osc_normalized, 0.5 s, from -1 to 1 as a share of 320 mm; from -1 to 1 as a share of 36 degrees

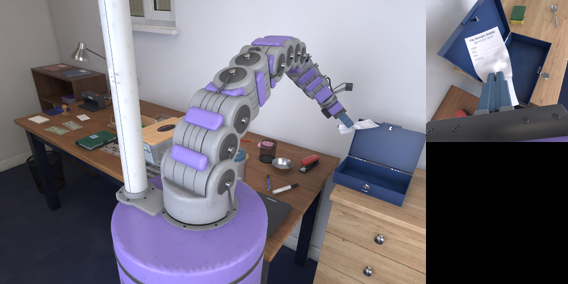R 791 -167 307, 38 -63 -68, -86 -50 -1, 2. Base. Camera -390 -334 746, 74 51 -45, 58 -82 1

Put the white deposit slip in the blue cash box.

[0.001, 0.001, 0.000, 0.000, 0.000, 0.000, 0.89, -0.005, -0.078, 0.000]
